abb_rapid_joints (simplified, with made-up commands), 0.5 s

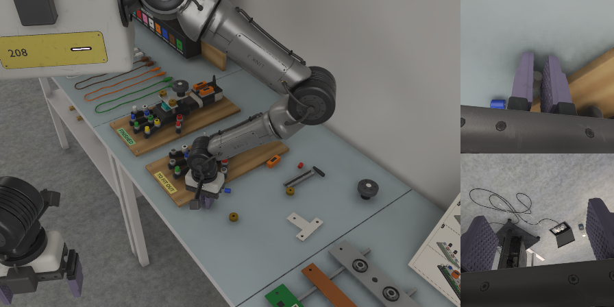R joints 69 13 -76 89 69 -98 72, 518 13 336, 0 0 -100, 0 100 0, 94. L joints 32 56 -124 118 3 -56 -102, 78 289 14, 0 0 -100, -49 -87 0, 12. Torso joints 542. Base. Camera 936 260 958, -74 8 -67, 12 99 -1
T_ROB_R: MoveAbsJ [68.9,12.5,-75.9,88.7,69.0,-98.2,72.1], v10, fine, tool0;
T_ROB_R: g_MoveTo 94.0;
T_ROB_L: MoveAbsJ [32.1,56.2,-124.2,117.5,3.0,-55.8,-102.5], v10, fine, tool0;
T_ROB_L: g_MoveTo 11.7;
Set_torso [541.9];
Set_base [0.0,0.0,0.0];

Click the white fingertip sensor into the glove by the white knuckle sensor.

T_ROB_L: MoveAbsJ [32.2,63.7,-124.7,121.1,0.4,-53.1,-110.2], v60, fine, tool0;
T_ROB_L: g_MoveTo 0.0;
Set_base [0.1,0.1,0.0];
